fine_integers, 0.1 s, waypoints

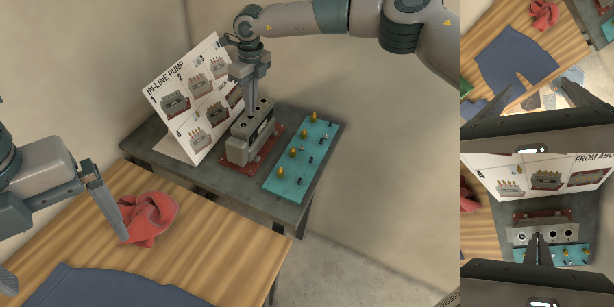R 772 -70 182, 0 0 -100, 28 -96 0, 5. L 411 437 394, 0 0 -100, 0 -100 0, 128. Base. Camera 150 325 752, 62 -31 -72, -50 -87 -5
77234,-6987,18170,-31053,-4501,-5,497,41085,43736,39361,31396,19,-29,12800,0,0,0

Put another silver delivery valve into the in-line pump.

77188,-6978,17202,-31057,-4502,0,0,41068,43740,39364,31409,17,-12,12800,-9,-7,2
